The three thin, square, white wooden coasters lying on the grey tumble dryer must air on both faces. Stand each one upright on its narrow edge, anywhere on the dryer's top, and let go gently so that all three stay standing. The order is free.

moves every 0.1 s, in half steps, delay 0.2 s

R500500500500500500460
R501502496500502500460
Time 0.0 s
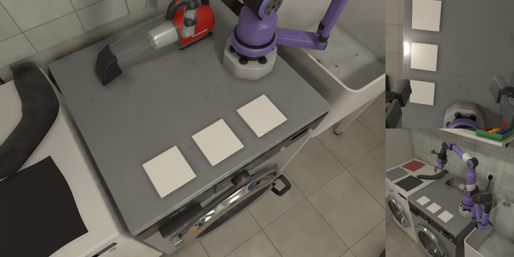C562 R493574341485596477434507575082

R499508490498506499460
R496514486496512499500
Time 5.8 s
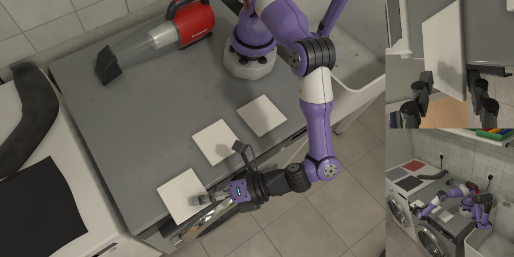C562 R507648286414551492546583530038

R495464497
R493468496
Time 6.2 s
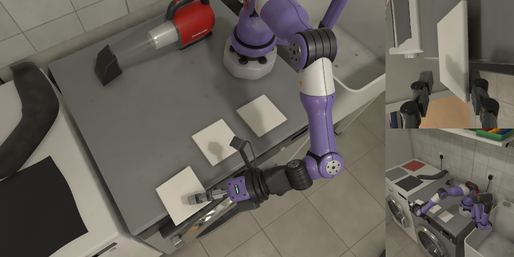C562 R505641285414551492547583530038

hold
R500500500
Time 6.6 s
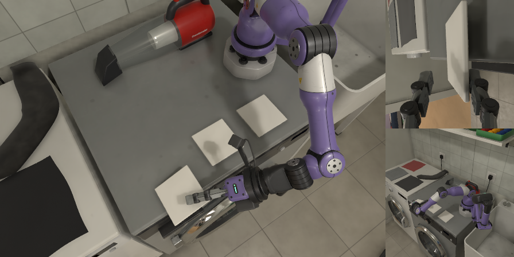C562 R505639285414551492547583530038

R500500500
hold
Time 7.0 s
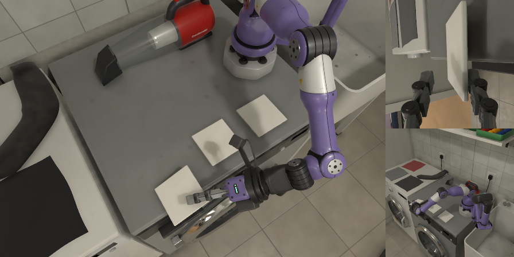C562 R505638285414550492546584530030

hold
R500502500499500498500
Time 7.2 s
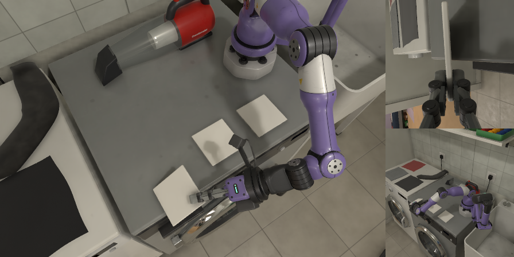C562 R505638285414550492545584530005

R500500500
R499486502
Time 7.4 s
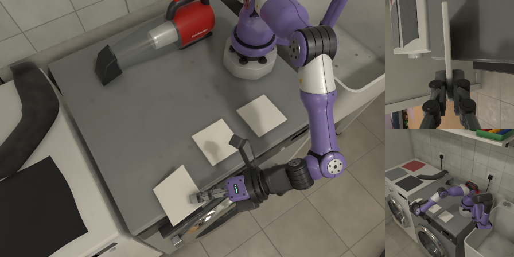C562 R505638285414550492545584529005

R496472507
R487464520
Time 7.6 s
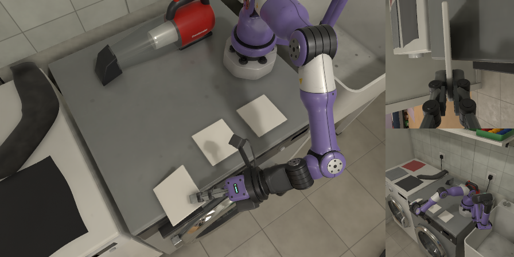C562 R505638285414550492546584529005

R479464530
R485478523
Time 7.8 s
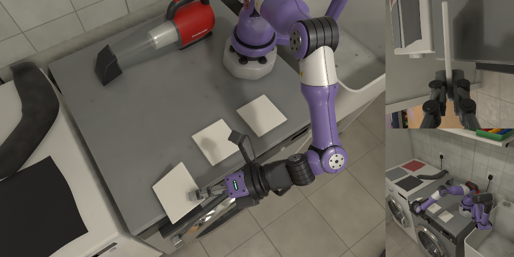C562 R504634286414551491546584530005

hold
hold
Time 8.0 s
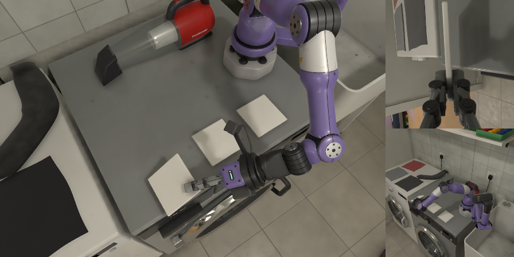C562 R502631289414551491546584529005

hold
R491492521509492496500
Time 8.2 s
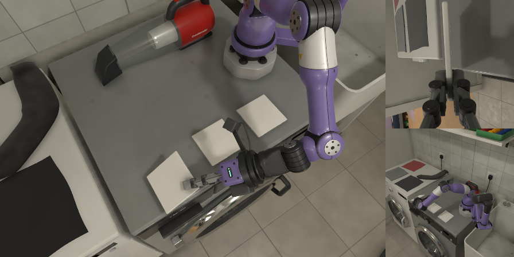C562 R501630290414550492546584529005

R481484546518482491500
R474480565524474488500
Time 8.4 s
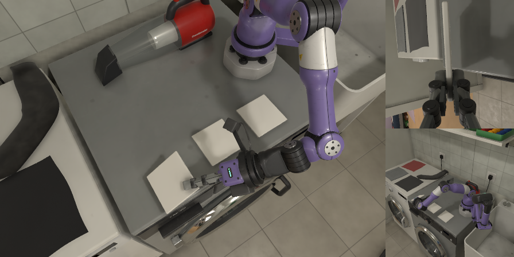C562 R501630290414551491546583531005

R468480577531468484500
R467482587537466482500
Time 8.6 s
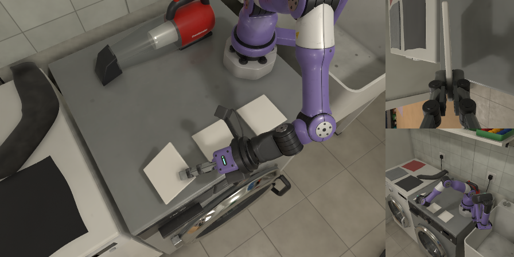C562 R499629295417554489547580538005

R466484590539464482500
R467486587539462482500
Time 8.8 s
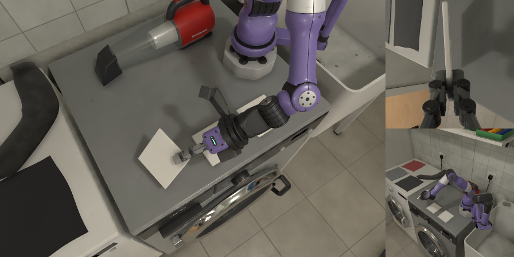C562 R495626305424562484545569556005

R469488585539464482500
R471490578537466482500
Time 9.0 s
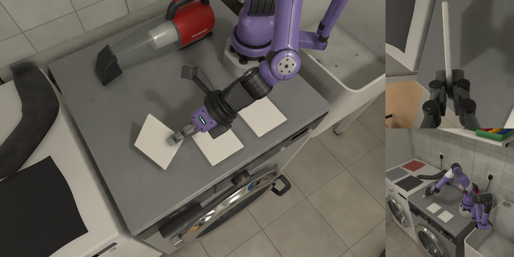C562 R492624315431570483541557571005

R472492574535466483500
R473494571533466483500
